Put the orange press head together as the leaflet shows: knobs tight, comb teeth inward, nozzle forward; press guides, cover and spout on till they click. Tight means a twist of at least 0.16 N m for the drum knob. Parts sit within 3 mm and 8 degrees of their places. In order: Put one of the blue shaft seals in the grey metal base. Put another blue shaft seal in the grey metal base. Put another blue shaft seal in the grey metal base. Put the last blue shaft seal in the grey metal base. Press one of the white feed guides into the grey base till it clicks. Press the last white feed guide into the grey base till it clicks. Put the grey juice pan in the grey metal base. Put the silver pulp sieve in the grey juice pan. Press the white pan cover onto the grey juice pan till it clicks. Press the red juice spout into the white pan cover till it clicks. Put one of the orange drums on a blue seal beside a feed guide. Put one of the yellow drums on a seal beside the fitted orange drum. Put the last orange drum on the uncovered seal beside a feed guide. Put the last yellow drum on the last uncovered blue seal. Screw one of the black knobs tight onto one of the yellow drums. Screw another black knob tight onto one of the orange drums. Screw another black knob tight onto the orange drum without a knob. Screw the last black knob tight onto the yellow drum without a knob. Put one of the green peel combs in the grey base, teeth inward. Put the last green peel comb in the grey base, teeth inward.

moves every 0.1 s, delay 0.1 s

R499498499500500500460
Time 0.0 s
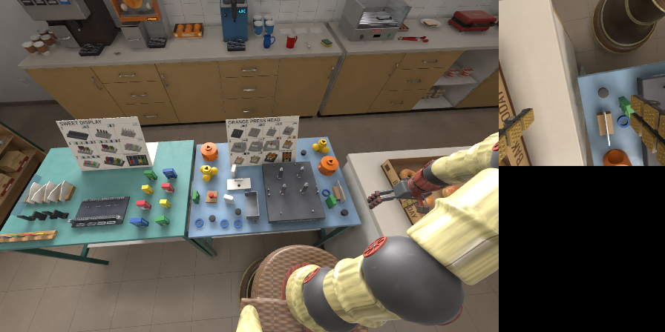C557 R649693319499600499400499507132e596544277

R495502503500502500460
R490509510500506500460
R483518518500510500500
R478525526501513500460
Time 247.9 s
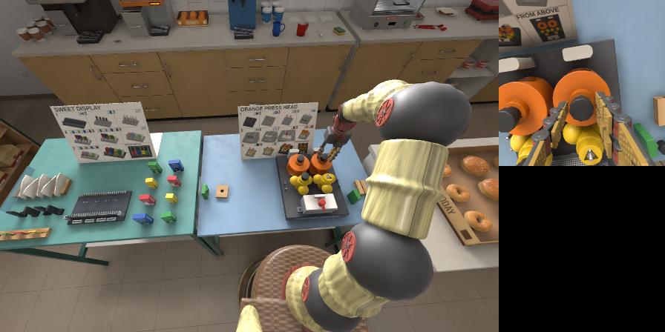C557 R596687380500600500600500493045e571551302

R500499499500476500500
R500499499500454500500
R500498499500443500500
R500498499500441499500
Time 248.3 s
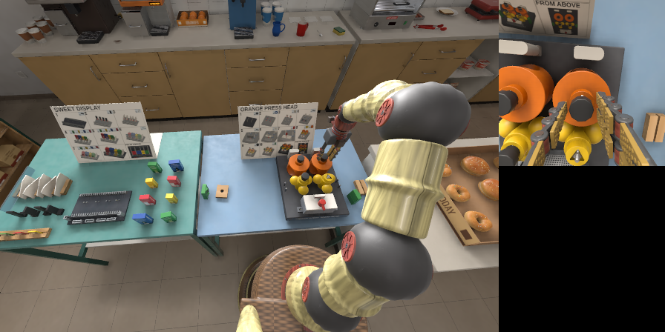C557 R596687380500600500596500528045e571551302

R500498499500441499500
R499498499500441500500
R500499499500441500500
R500499499500441500500
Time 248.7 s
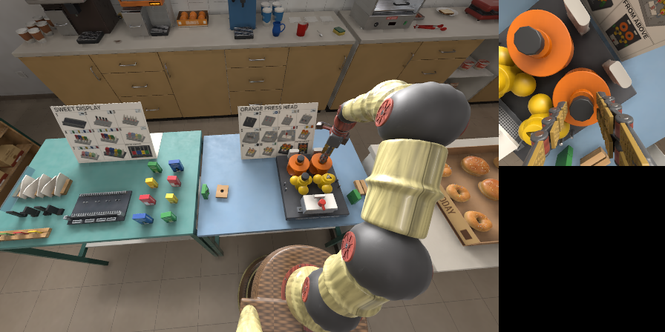C557 R596687380500600500541500591045e571551302

R500499498500441499500
R500498499500441499500
R500498499500441500500
R500498499500442500500
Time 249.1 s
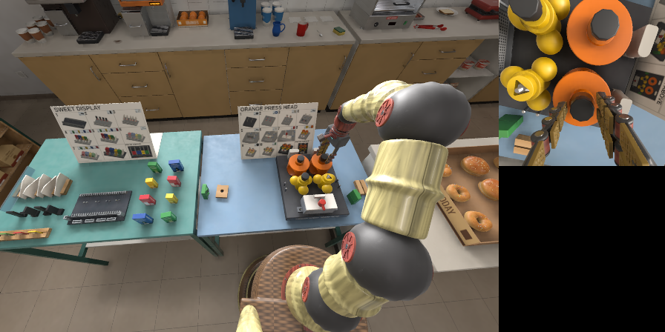C557 R596687380501600500456500590045e571551302

R500498499500442499500
R499498499500441499500
R499498499500441500500
R500499499500441500500
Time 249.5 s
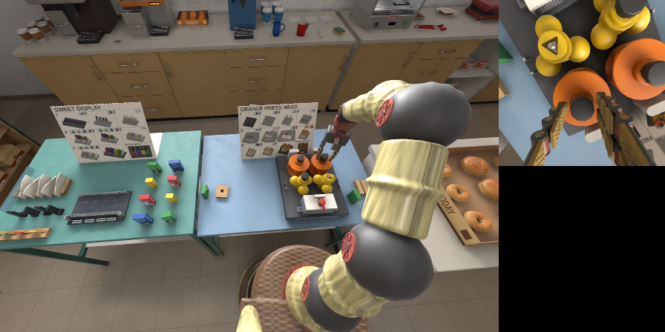C557 R596687380500600500403500525045e571551302

R501499499500441499500
R500499499500441499500
R499498499500441500500
R499498499500442500500
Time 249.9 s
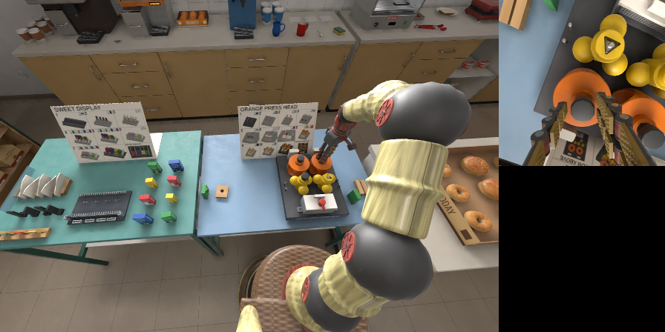C557 R596687380500600500419500442045e571551302

R500498499500442500500
R500498499500445499480
R500498499501464500500
R500499498501485500500
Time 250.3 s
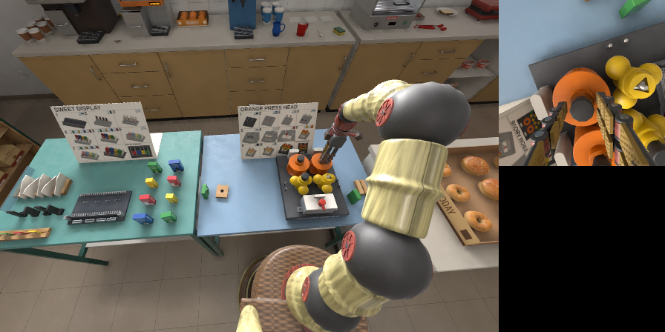C557 R596687380500600500489499401045e571551302

R500499498
hold
hold
hold
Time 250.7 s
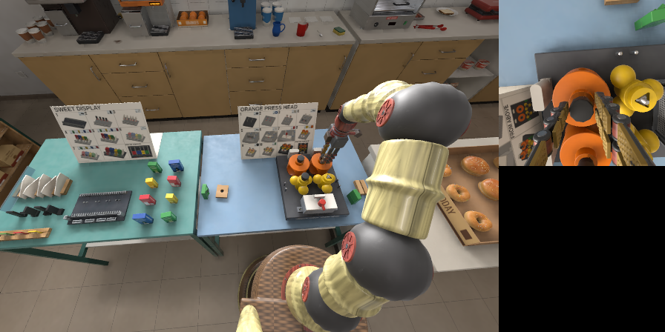C557 R596687380500600500503500400037e571551302

hold
hold
R500498499500524500500
R500498499500548500500
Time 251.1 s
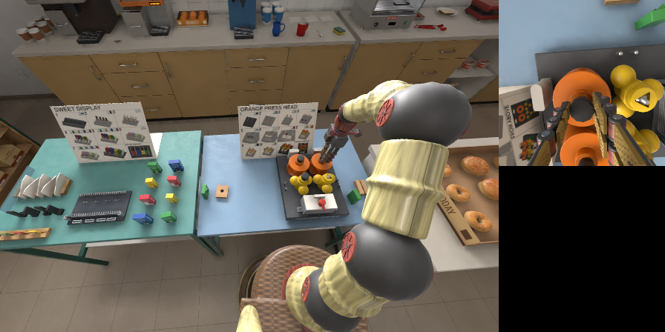C557 R596687380500600500503500400034e571551302

R500498499500558501500
R500498499500559501500
R500498499500559501500
R500498499500559501500
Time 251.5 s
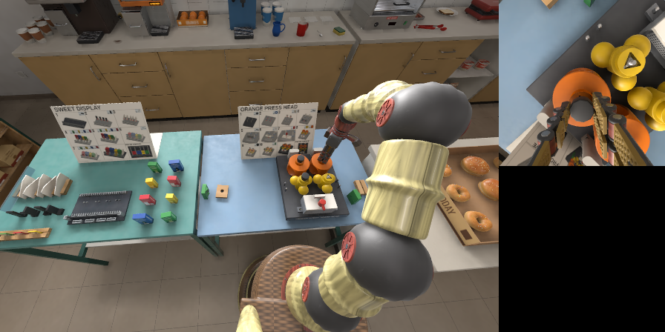C557 R596687380500600500432500427033e571551302

R500498499500560501500
R500498499500560501500
R500498499500559501500
R500498499501559501500
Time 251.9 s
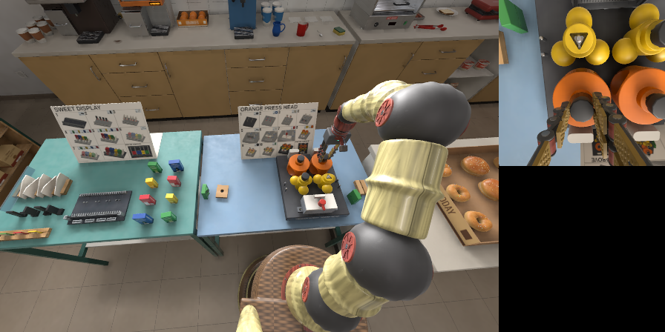C557 R596687380501600500400501505033e571551302

R500498499501559501500
R501498499501559501500
R501498499501559501500
R501498499501559501500
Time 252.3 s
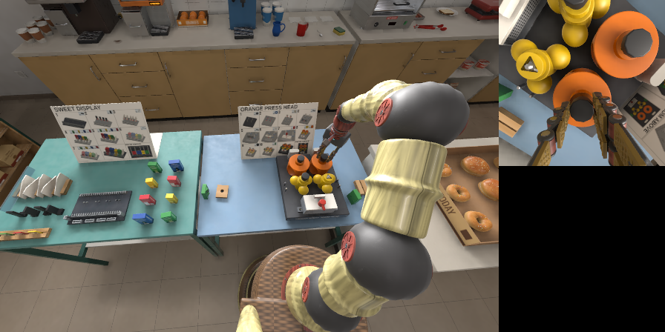C557 R596687380501600499440501580033e571551302

R501498499502559501500
R501498499502560500500
R501498499501560500500
R501498499501559500500
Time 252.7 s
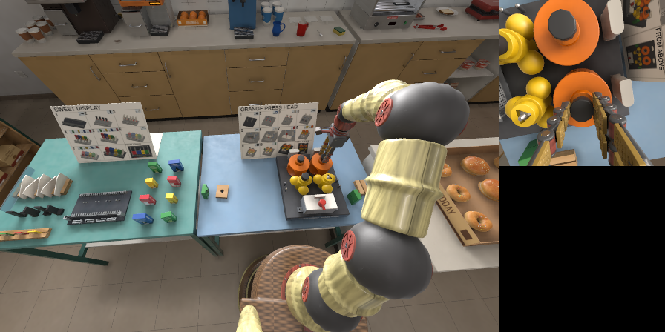C557 R596687380500600499523501597033e571551302

R501498499501559500500
R501498499501561500500
R500498499500562500500
R500498499499557500500
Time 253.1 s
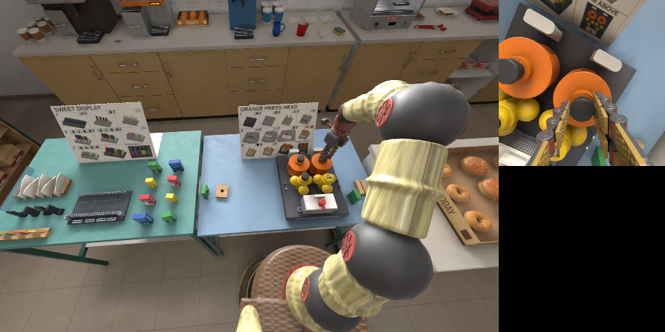C557 R596687380500600500588500547035e571551302

R501498498499537500500
R500498499500516501500
hold
hold
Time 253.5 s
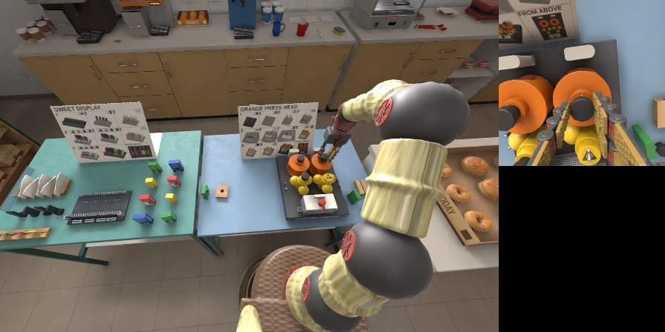C557 R596687380500600499600500496034e571551302

R500498498500502500515
R500497498500502500511
hold
hold
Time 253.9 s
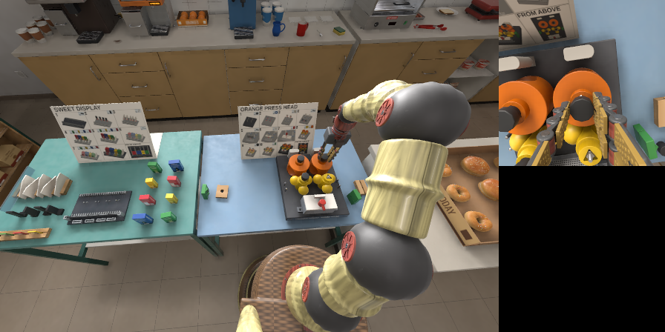C557 R596687380500600499600500495036e571551301

hold
R499499499500500500500
hold
hold
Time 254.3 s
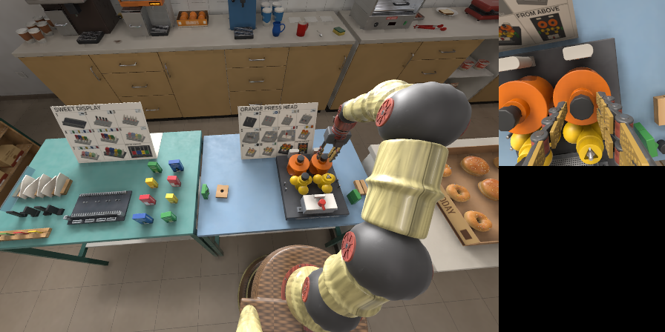C557 R595687380500600499600500494045e571551302

hold
R500498499
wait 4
R500499499
hold
hold
hold
R500486499500500500510
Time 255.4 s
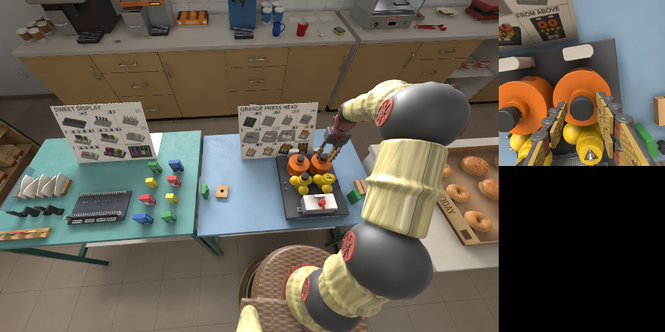C557 R596687380500600499600500494045e571551302

R502474497500498500500
R512472488501489500500
R522481477500480500500
R529496471500473500500
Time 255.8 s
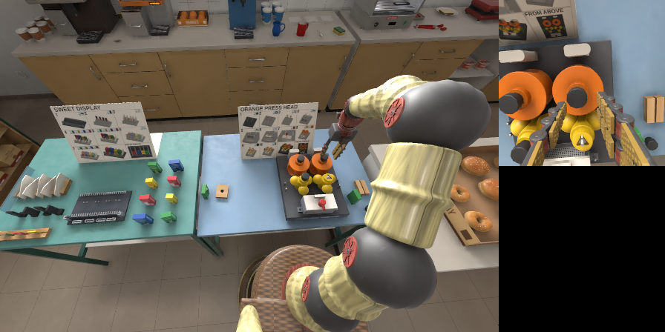C557 R599678377500600500600500505049e571547297

R533508470500470500500
R534515469500469499500
R533515469500469499500
R532516468499469499500
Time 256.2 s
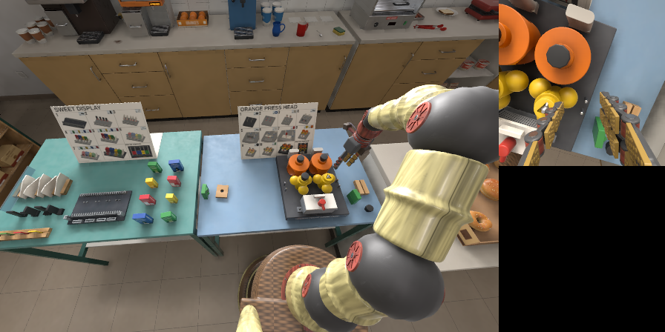C557 R612682364500600501588500547055e575545292

R533515468499469499500
R533516468500469499500
R533515468500469499500
R532515468500469499500
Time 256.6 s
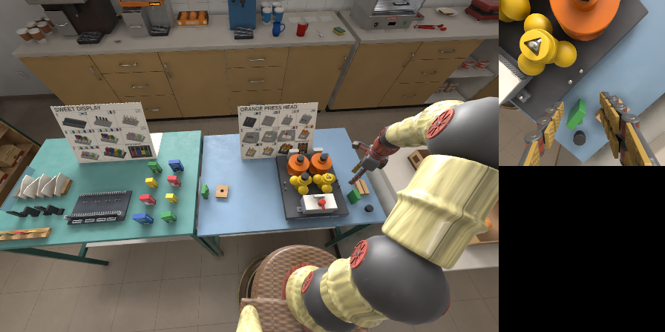C557 R626690351499600500559500581055e583547288

R532516468500469499500
R532517468499469499500
R532518469499470499500
R530525470499471499500
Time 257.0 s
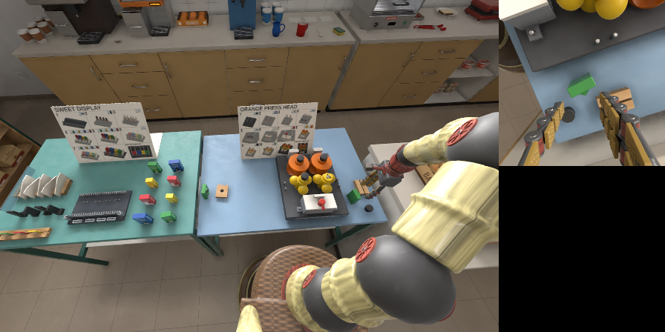C557 R640697338499600500517500599055e591550286

R527531473500474499500
R520531480500481499500
R512524488500488499500
R504512494500494499500
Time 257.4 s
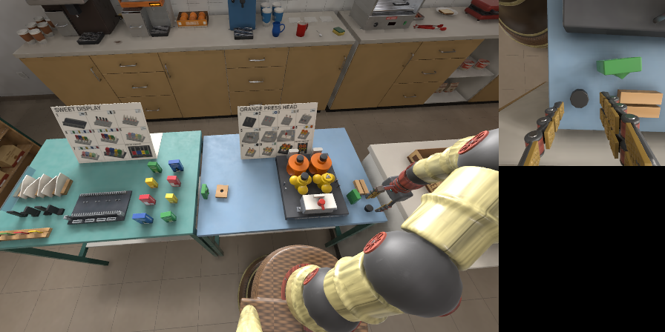C557 R650710328498600500484500599055e601557285

R500502498
hold
R499498499
R500499499
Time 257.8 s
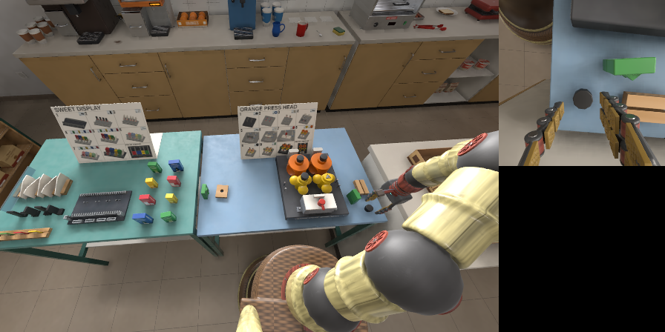C557 R651712327499600500480500598055e604559286

R499505500500500499500
R497511500
R497516500500500499500
R498517500500500499500
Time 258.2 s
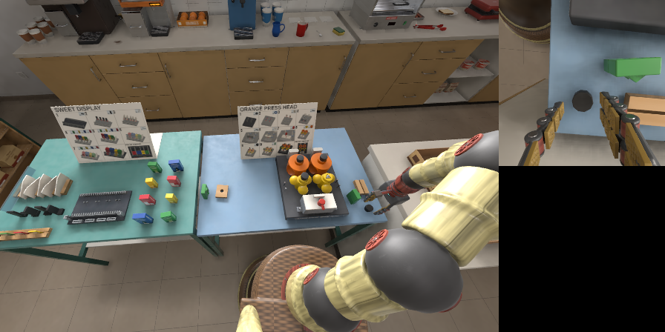C557 R651716328500600500480500598055e604561287

R498514500
R498510499
hold
hold
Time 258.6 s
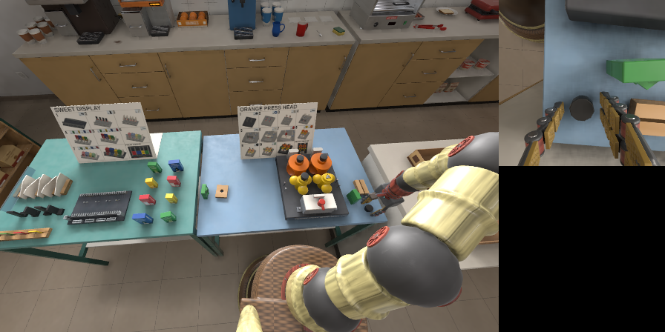C557 R650722327500600499480501598055e606565289

hold
R499498499500500500470
hold
hold
hold
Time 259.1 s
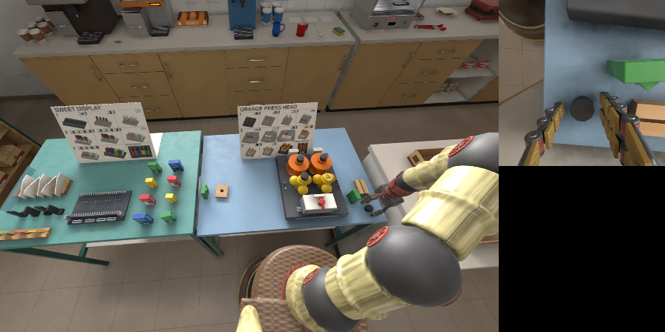C557 R650722328500600499480501598055e607565290

hold
hold
hold
hold
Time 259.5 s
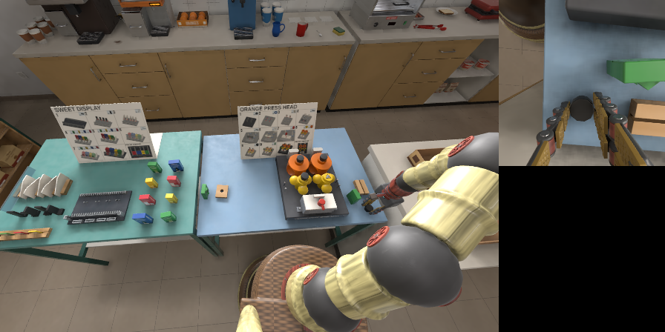C557 R650722328500600499480501598035e607565290

hold
hold
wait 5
R498498500
hold
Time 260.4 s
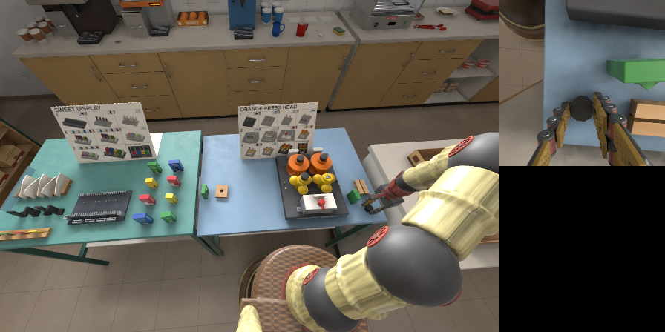C557 R650722328500600499480501598034e607565290

R499498499
hold
R499496499
R499486499
R498473500500497499500
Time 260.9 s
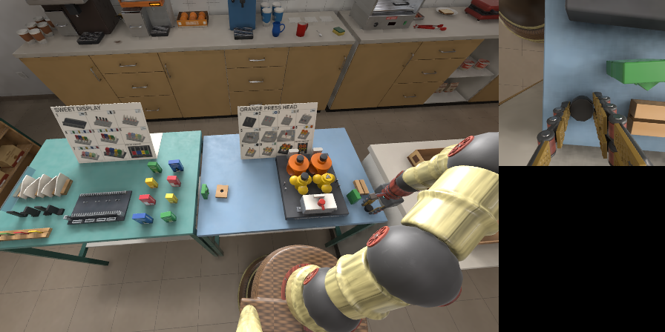C557 R650722328500600499480501598034e606565289

R494459501500490500500
R488451503500481500500
R483456507500469500500
R479467510499459500500
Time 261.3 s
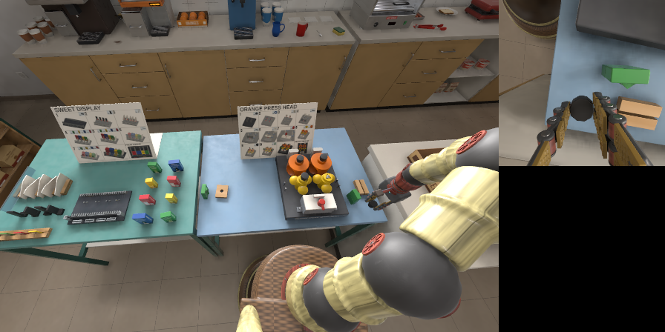C557 R648707329501600500466500594034e599555284

R476480511499454501500
R477485512499452501500
R476488511500452500500
R476486511500452500500
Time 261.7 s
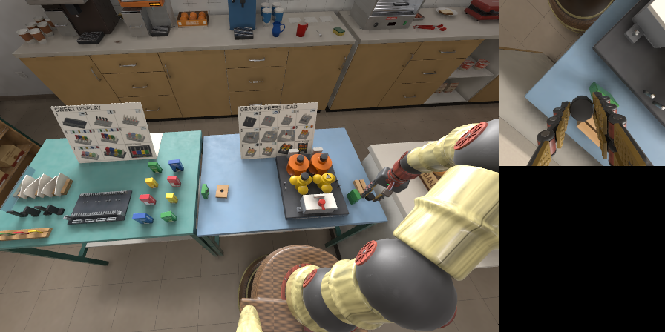C557 R639697333501600500416501555034e591549283

R475486510500452500500
R475487511500452500500
R475488511500452500500
R476487511500453500500
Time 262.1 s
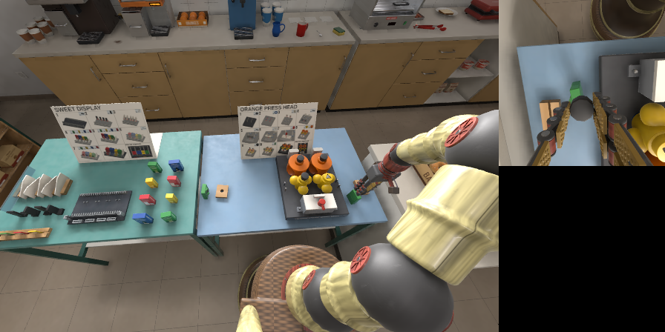C557 R629692339501600500401501487034e584545282

R476487511500453501500
R475487511500452501500
R475487511500452500500
R476487511500452500500
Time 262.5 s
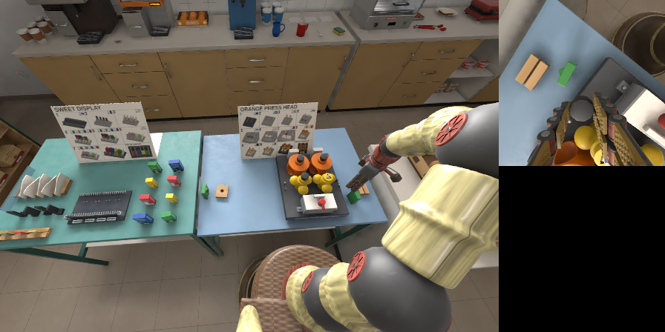C557 R620687344500600500433500426034e579543282

R476487511500452500500
R476487511500453500500
R476488511500453500500
R476489511500452501500
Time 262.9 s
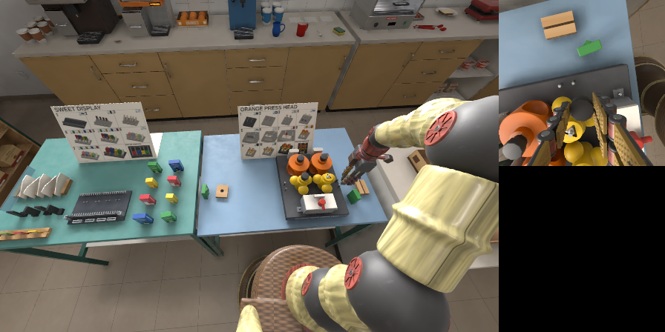C557 R610682349500600500498500400034e573541281

R476492511500452501500
R477496510501455500500
R482502508501464500500
R487506505500475501500
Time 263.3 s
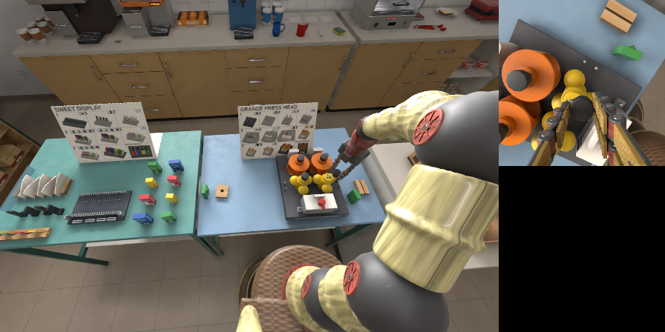C557 R600680354500600500562500422034e569540282

R494505502500487501500
hold
hold
hold
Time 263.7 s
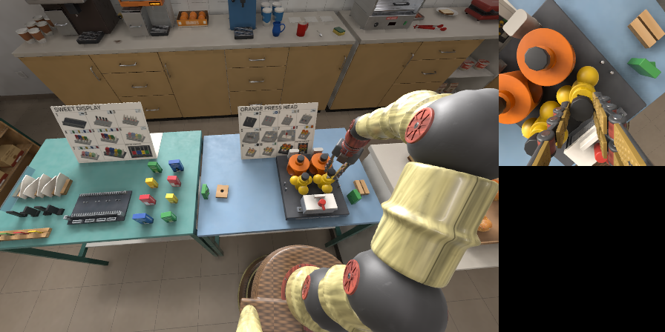C557 R597682356499600500579500439034e569541284

hold
hold
R500499499
hold
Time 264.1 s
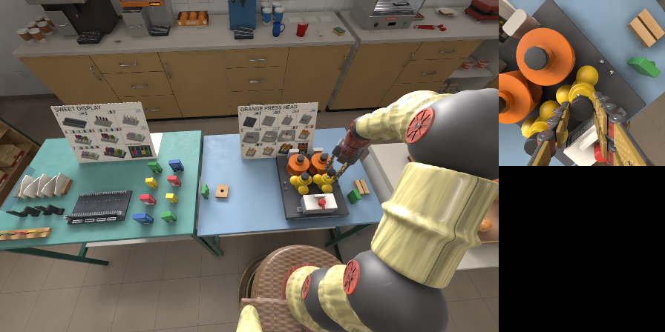C557 R597682356499600500579501438034e569541284

hold
R500503498
R499507498500500499500
R499508498
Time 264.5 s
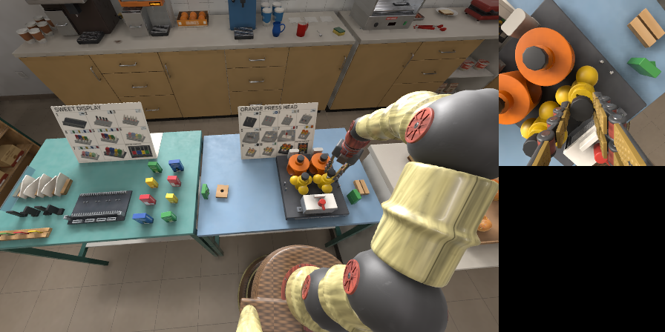C557 R597683355499600500579500438034e569541284

R500507499
R500506499
R500505499
hold
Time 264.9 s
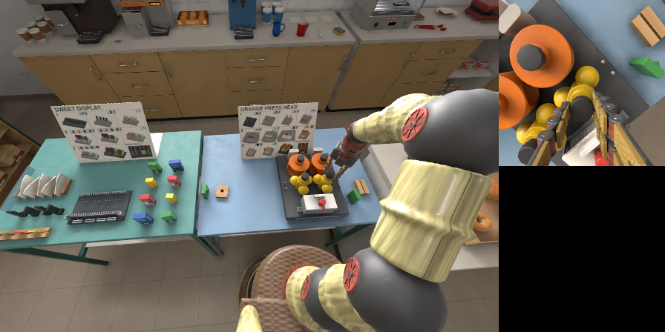C557 R597686355500600500579500438034e569542286

hold
R500503498500523500500
R500503498500546500500
R500502498500555500500
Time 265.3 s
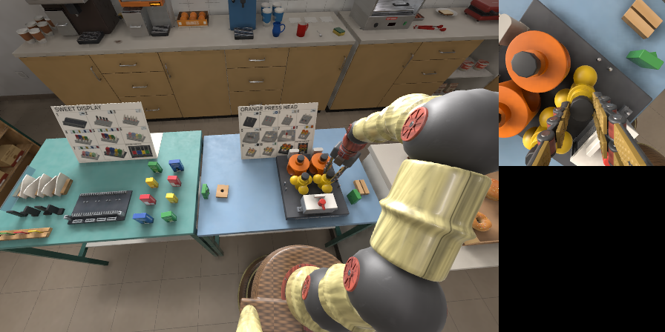C557 R597686356500600500563500423034e570542287

R500502498500556501500
R500502498500556501500
R500502498500556501500
R500502497500557501500
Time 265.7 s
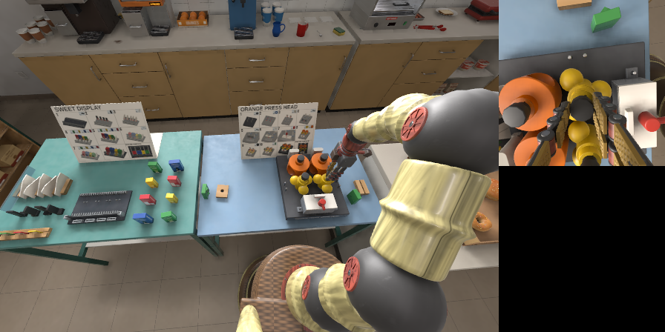C557 R597686356500600500487500401034e570542287

R500502497500557501500
R500502497500556501500
R500502497501556501500
R500502497500557501500
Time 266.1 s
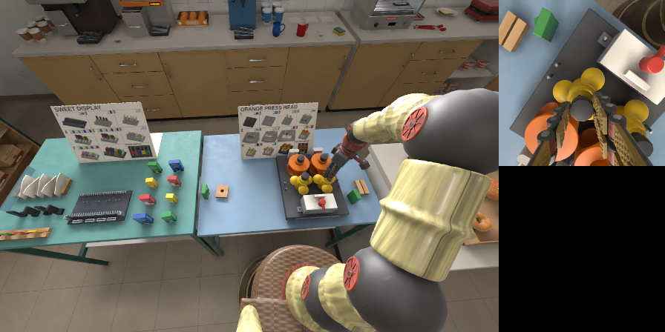C557 R597686356500600500419500442034e570542286

R500502497500557501500
R500502497500556501500
R500502497500556501500
R500502497500556501500
